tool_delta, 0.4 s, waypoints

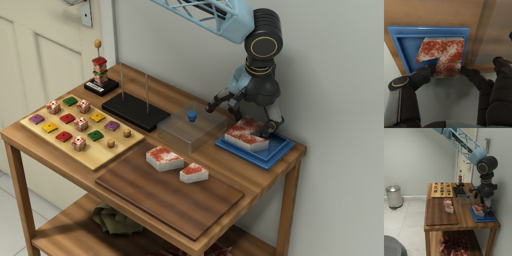R 151 922 1255, -1 98 20, -76 -14 64, 54, tips 0 -40 176, 30 105 171, 0 37 178, -30 105 171. Camera 967, 0 60 80, 100 -1 0

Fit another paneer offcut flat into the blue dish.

R500500500500500500501t500499500i500501500m500501500r500501499
